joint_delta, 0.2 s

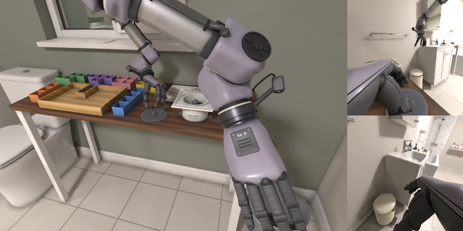R joints 38 -17 21 113 48 -52, 605 -69 133, 41 15 -90, 35 -94 0, 96, tips 15 -12 123, 26 105 124, 5 106 125, -16 106 122, -40 102 103. L joints -30 23 62 139 -47 -101, 141 262 50, 18 -60 -78, -96 5 -27, 40, tips 15 -17 124, 23 -72 125, 5 -72 125, -11 -40 65, -27 -39 57. Torso joints 774. Base. Camera 553 -344 427, -40 76 -51, 90 44 -3

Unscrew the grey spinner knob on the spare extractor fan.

R495500511503501493500t500500500 L478547680254494670495t500496501i500501501m500500500r500500501l500501502 B500500500
